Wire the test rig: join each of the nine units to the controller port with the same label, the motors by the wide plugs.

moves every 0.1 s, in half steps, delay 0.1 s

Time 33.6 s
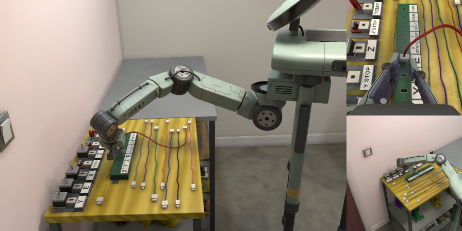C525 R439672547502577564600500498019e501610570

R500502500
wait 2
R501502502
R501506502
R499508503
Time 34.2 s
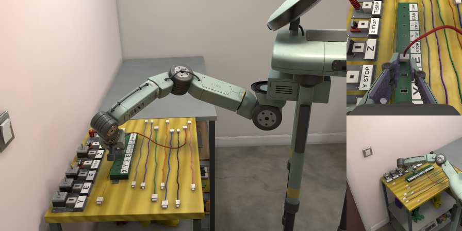C525 R439672547502577564600500498019e501611571

R499508503
R501508502
R500508500
R500510500
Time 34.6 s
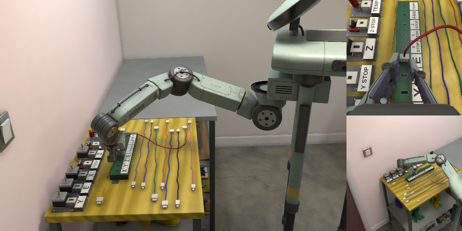C525 R439674547502577564600500498019e501611571

R501510502
R501510502
hold
hold
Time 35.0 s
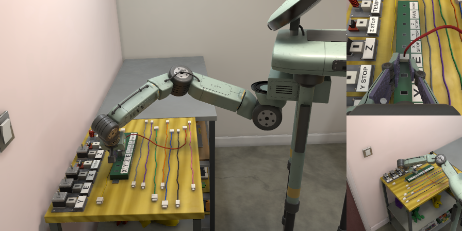C525 R439674547501576565600500498019e501612571

R499512503
R499516503497500499500
R500520504493500499500
R500522504488500498500
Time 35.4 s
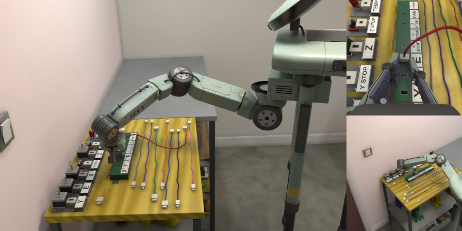C525 R439675547501576565600500498019e500612571

R499520503485500500500
R499522503485500500500
hold
R500522504
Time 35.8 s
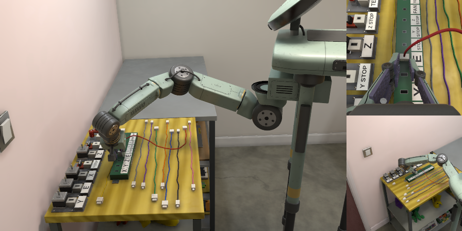C525 R439675547501581559600500498019e501612574

hold
hold
hold
R500516504
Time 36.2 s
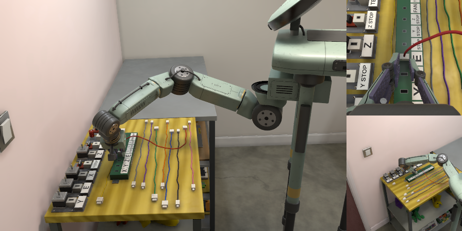C525 R439675547501581558600500498019e501612575

R500510504
R499504503
R499498503
hold
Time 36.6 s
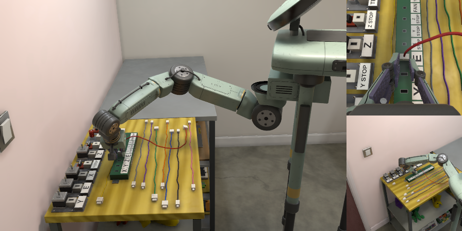C525 R439675547501582557600500498019e501612575

R501498502
hold
hold
R501498502500500500510
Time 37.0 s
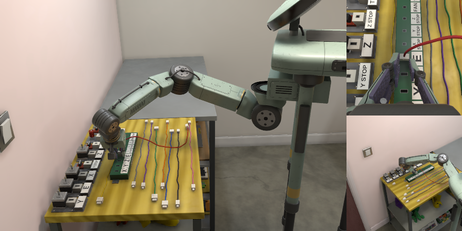C525 R439675547501583556600500498019e502612576

R501498502500500500508e501494497
Re500494496
R499500498
hold
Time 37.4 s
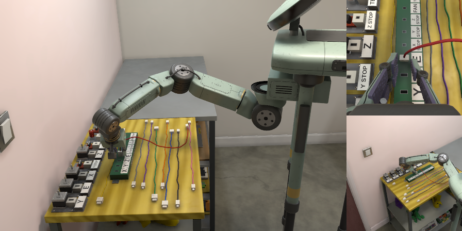C525 R439675548501583556600500498027e502611576

hold
R500492494
R501480487499500498500
R506460478493500499500
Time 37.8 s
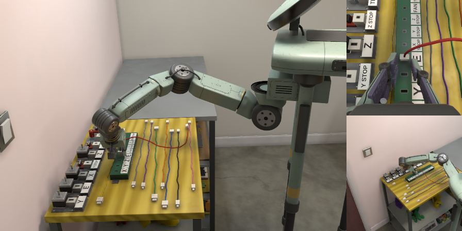C525 R438674547501583556600500498027e502611575

R512444471486500502500
R522432463477500501500e521464513
R529430454468500500500e524462522
R536446446457498500500e524474542
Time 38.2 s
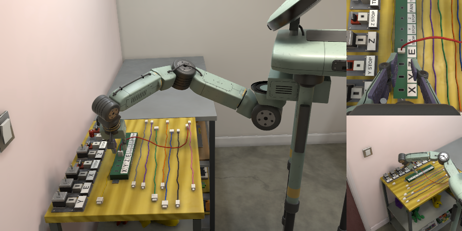C525 R441663541501588547600500498027e504606576

R540472445450498499500e522492560
R546498442445500499500
R547518440444500499523
R548528439442500500500
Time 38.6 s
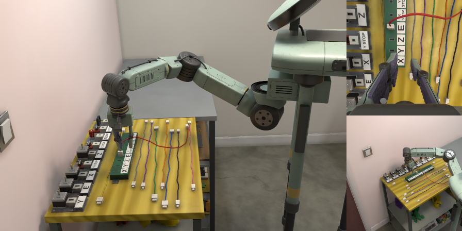C525 R450656528500599514600500500027e509603588

R548530439441500498500
R548532439441498498500e517576577
R548534439441498498500e518584570
R548536437441498498500e522600569
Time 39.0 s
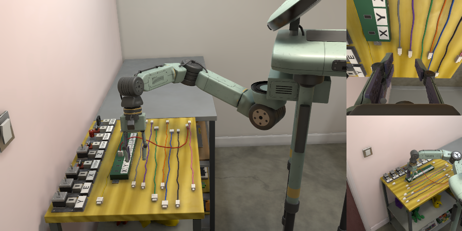C525 R461662515500596471600500501050e513616605

R547534440443498498500
R543530446449500497500
R537526452456500499500
R525518466468500500500
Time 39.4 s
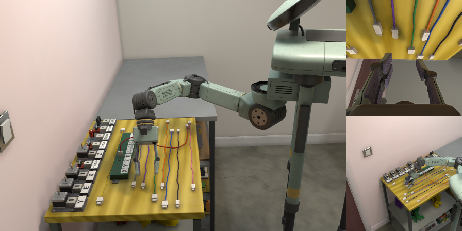C525 R471668502502576435600499502050e517638617

R517512478478500500500
R509506490
R503504497497498499500
hold
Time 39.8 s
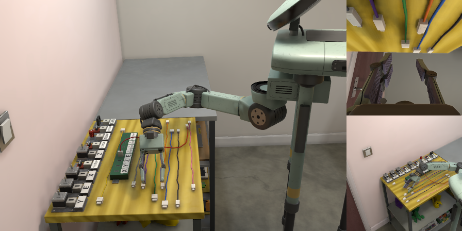C525 R475671497501565424600500502050e520649620

hold
R500508496500500500476
R501516491
R502528488
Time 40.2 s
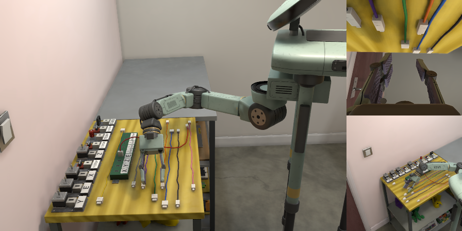C525 R475672497502564424600500503049e519650619

R503536486e499512498
R502534488e499512498
R501526493e499512498
R499518498e499508498
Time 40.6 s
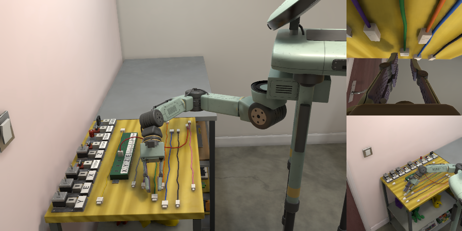C525 R475679494502564423600500503026e519653618

R498510501e500500500
hold
hold
R500502500500500500474
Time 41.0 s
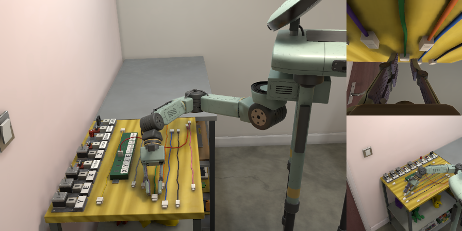C525 R475681494502564423600500503026e519654618

hold
hold
hold
hold
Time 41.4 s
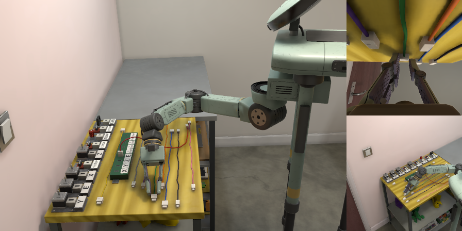C525 R475681494502564423600500503020e519654618

hold
hold
hold
R502496499506500500500
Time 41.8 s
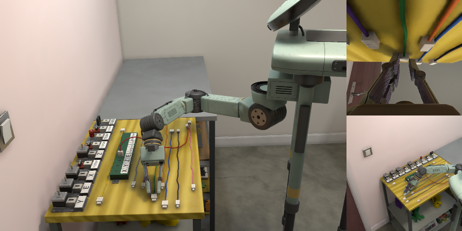C525 R475681494502564423600500503019e519654618

R501490497513500499500
R500476494524502501500
R499468492533502502500
R493462494541500500500
